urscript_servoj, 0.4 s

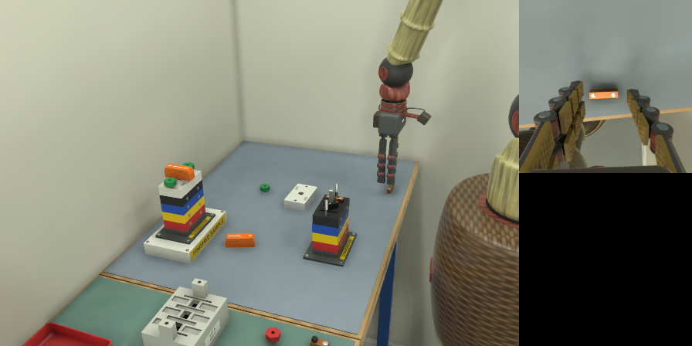R joints 45 3 43 109 0 25 -36, 323 -295 56, -1 0 -100, -16 -99 0, 52. Torso joints 273. Camera 243 1006 705, 29 -84 -45, -95 -30 -5
servoj([0.7893, 0.0541, 0.7540, 1.8985, -0.0030, 0.4386, -0.6245])
rq_move(155)
set_torso([0.273])

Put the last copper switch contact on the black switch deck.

servoj([0.7846, 0.0522, 0.7542, 1.9005, -0.0038, 0.4381, -0.6188])
